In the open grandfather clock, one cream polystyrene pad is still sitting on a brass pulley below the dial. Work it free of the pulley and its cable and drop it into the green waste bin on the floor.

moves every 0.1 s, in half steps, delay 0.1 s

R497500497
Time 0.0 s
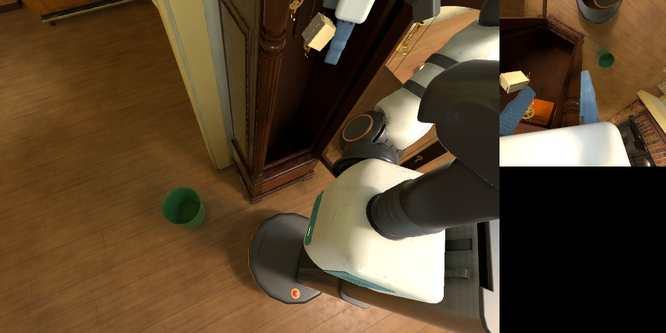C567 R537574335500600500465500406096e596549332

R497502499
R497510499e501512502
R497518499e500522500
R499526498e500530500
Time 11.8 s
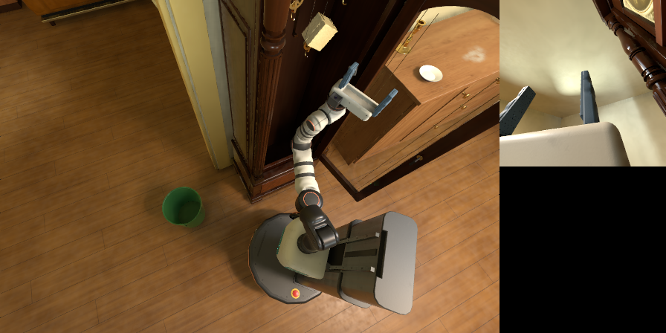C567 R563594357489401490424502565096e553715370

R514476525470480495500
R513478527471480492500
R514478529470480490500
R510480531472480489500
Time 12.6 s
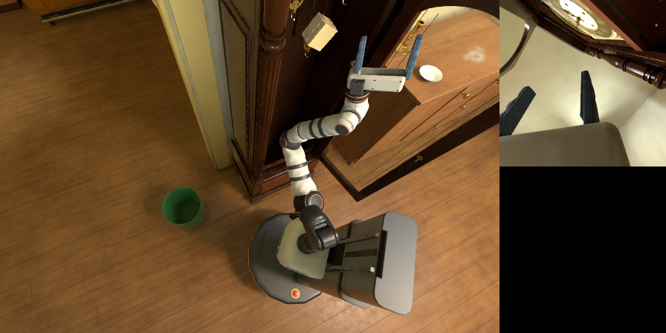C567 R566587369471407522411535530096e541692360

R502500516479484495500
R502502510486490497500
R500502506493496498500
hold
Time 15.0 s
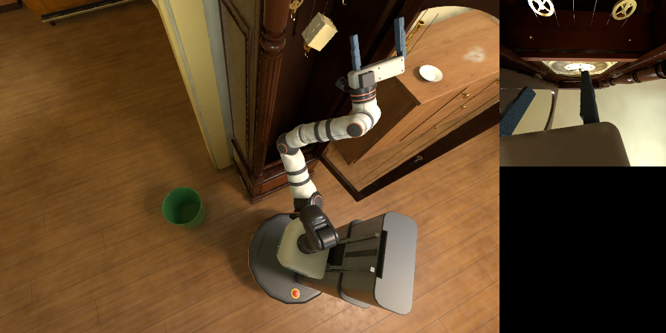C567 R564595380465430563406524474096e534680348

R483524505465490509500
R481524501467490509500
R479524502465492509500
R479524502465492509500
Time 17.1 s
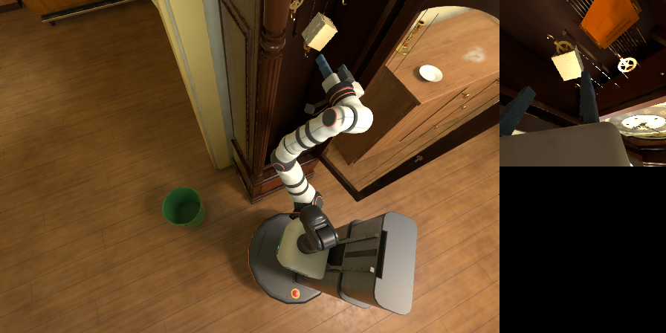C567 R550615384473500596418448477096e528671330

R481500567500502500500
R478502582
R481502576
R482500565
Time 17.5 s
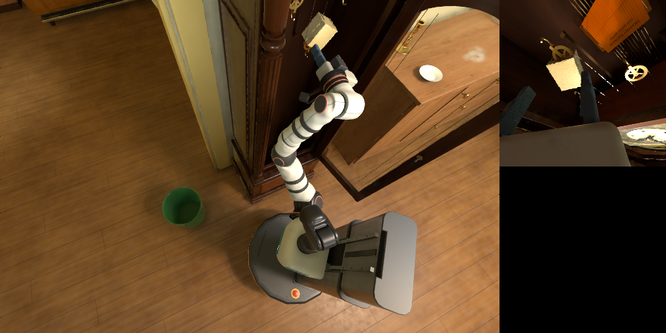C567 R546616399474501596417448478096e531674338

R486500551501500502492
R492500533
R497500519500500500460
R502500510500500500460
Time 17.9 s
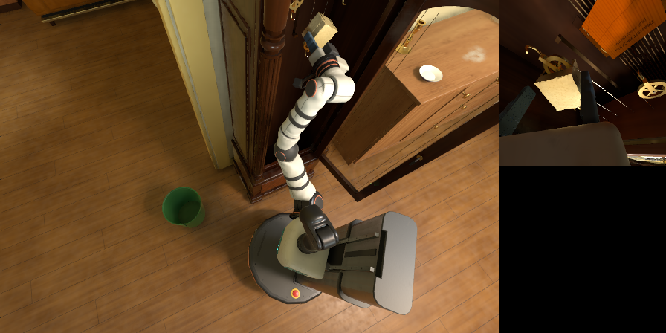C567 R543616410473501596418448478071e533675341

R507502506500502500460
R496498501504500499465
R498498501
R498500501
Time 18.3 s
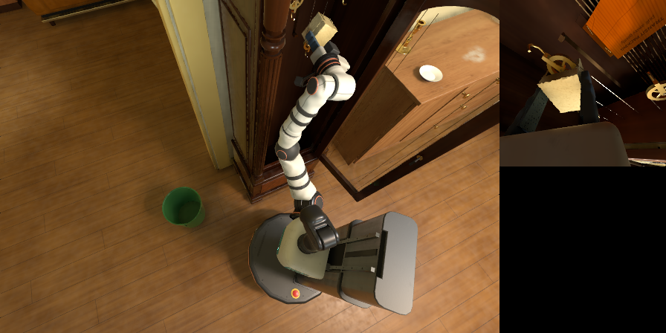C567 R545617411474501597418448478062e533675342

hold
hold
R496500501
hold
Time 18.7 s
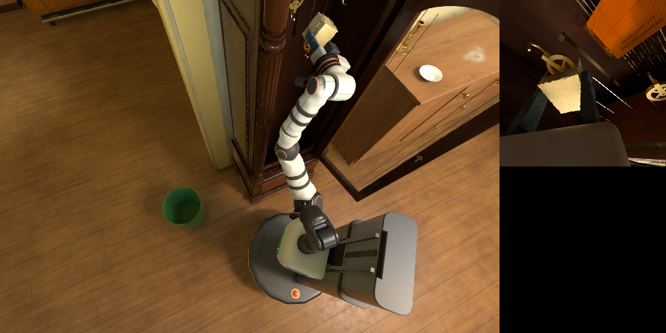C567 R545617411474501597417448478062e533675342

hold
R499500503502494499500
R503498501503488497500
R505498502503484497500
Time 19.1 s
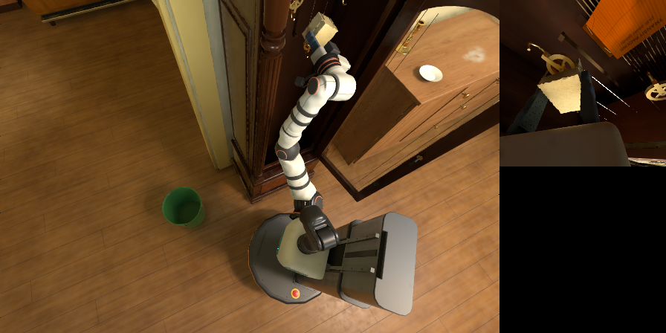C567 R545617411471501596417449476062e534675342

R507498502505484496500
R507498502505486496500
hold
hold
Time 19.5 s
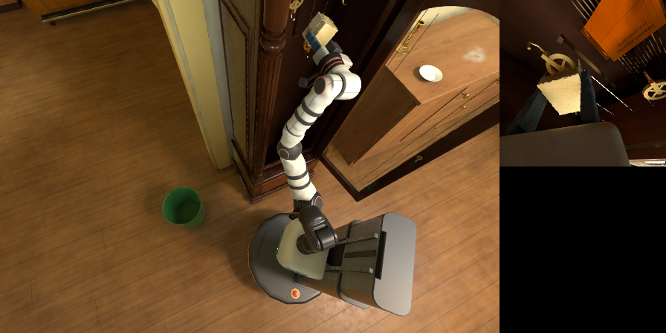C567 R545617411467501594418451471062e536674342

hold
hold
R510498505
R514498508505496496500
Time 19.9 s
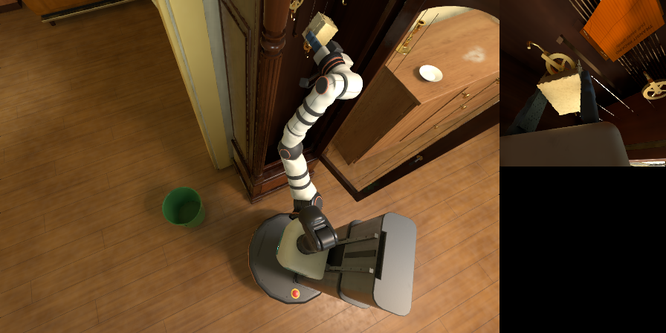C567 R545617411465501594418451470062e536674342

R514498509
R517498511
R517498511505498496500
hold
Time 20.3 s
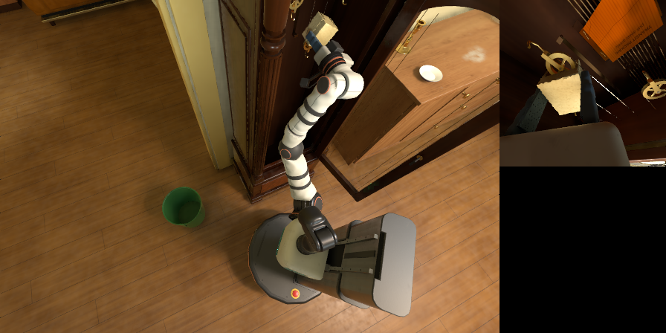C567 R545617411464502593418451469062e537673342

hold
hold
hold
R518498512507502495500
